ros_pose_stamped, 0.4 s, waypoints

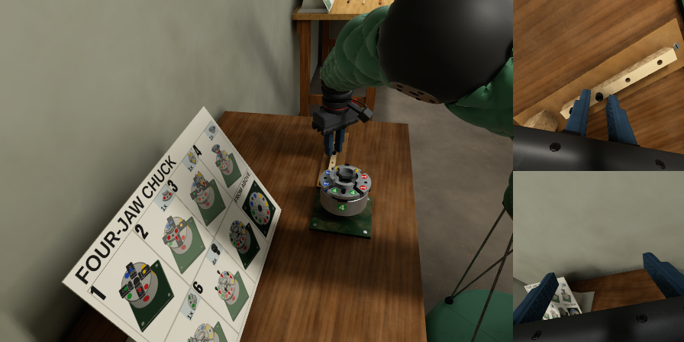R 551 -457 1307, 94 16 -29, 4 -93 -37, 110. L 560 -250 861, 0 0 -100, 86 50 0, 22. Camera 711 543 1416, 6 -79 -61, -100 -2 -8
right_pose: {position: {x: 0.5514, y: -0.4567, z: 1.3073}, orientation: {x: -0.799, y: 0.091, z: -0.570, w: 0.166}}
right_gripper: {position: 0.1100}
left_pose: {position: {x: 0.5605, y: -0.2496, z: 0.8605}, orientation: {x: -0.499, y: -0.867, z: -0.001, w: 0.001}}
left_gripper: {position: 0.0218}

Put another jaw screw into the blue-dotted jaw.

right_pose: {position: {x: 0.5514, y: -0.4574, z: 1.3071}, orientation: {x: -0.799, y: 0.091, z: -0.571, w: 0.165}}
left_pose: {position: {x: 0.5608, y: -0.2494, z: 0.8610}, orientation: {x: -0.501, y: -0.865, z: -0.001, w: 0.000}}
left_gripper: {position: 0.0000}
